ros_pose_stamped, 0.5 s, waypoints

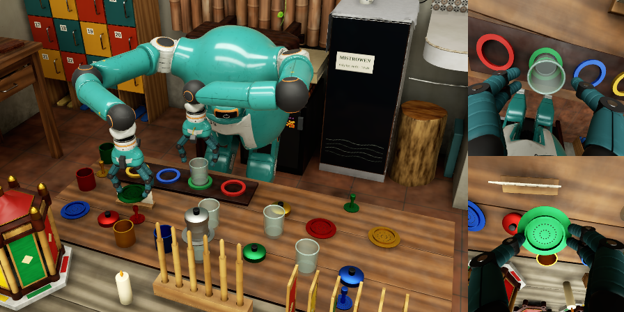R 586 -125 876, 1 0 -100, -15 99 0, 63, tips 0 -40 145, 12 40 147, -12 39 147. L 369 -6 865, 1 -1 -100, 17 -99 1, 77, tips 0 48 146, 12 -46 147, -12 -46 147. Base. Camera 1580 525 1723, -80 -27 -54, -31 95 -2
right_pose: {position: {x: 0.5855, y: -0.1248, z: 0.8764}, orientation: {x: -0.075, y: 0.997, z: 0.000, w: 0.005}}
right_gripper: {position: 0.0632}
right_thumb: {thumb_x: 0.0000, thumb_y: -0.0404, thumb_z: 0.1454}
right_index: {index_x: 0.0115, index_y: 0.0404, index_z: 0.1467}
right_middle: {middle_x: -0.0115, middle_y: 0.0394, middle_z: 0.1469}
left_pose: {position: {x: 0.3685, y: -0.0058, z: 0.8654}, orientation: {x: 0.996, y: 0.086, z: 0.005, w: 0.005}}
left_gripper: {position: 0.0766}
left_thumb: {thumb_x: 0.0000, thumb_y: 0.0476, thumb_z: 0.1457}
left_index: {index_x: 0.0115, index_y: -0.0461, index_z: 0.1467}
left_middle: {middle_x: -0.0115, middle_y: -0.0461, middle_z: 0.1466}
base: {forward: 0.0000, left: 0.0000, turn_left: 0.000}

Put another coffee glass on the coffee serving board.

right_pose: {position: {x: 0.5304, y: -0.0881, z: 0.8955}, orientation: {x: -0.096, y: 0.995, z: 0.001, w: 0.004}}
right_gripper: {position: 0.0482}
right_thumb: {thumb_x: 0.0000, thumb_y: -0.0265, thumb_z: 0.1435}
right_index: {index_x: 0.0115, index_y: 0.0295, index_z: 0.1456}
right_middle: {middle_x: -0.0115, middle_y: 0.0275, middle_z: 0.1457}
left_pose: {position: {x: 0.4095, y: 0.0711, z: 0.8994}, orientation: {x: 0.989, y: 0.147, z: 0.003, w: 0.003}}
left_gripper: {position: 0.0772}
left_thumb: {thumb_x: 0.0000, thumb_y: 0.0479, thumb_z: 0.1456}
left_index: {index_x: 0.0115, index_y: -0.0469, index_z: 0.1466}
left_middle: {middle_x: -0.0115, middle_y: -0.0461, middle_z: 0.1465}
